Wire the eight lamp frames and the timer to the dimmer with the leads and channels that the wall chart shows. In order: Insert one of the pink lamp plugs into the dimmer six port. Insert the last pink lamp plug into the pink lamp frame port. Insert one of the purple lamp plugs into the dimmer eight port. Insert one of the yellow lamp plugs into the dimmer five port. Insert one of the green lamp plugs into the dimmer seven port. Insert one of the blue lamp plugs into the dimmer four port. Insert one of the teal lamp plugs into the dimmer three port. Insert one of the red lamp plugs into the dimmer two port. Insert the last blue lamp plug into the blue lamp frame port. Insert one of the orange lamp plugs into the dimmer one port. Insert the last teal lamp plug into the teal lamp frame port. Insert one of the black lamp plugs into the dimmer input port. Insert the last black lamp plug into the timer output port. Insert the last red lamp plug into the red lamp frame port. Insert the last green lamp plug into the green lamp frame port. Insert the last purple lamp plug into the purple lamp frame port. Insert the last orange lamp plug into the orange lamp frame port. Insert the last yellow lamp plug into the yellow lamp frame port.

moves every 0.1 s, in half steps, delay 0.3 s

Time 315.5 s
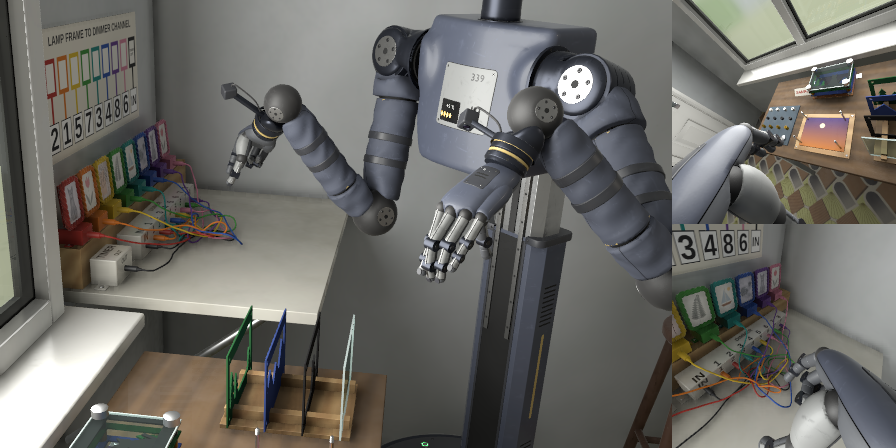C520 R452612631458591493486501599047t515504623i515589624m506544574r490540566l479539559e528628625 L547596488500600500580500561096t515512623i521394624m504394625r487393622l472396602e624603496

done
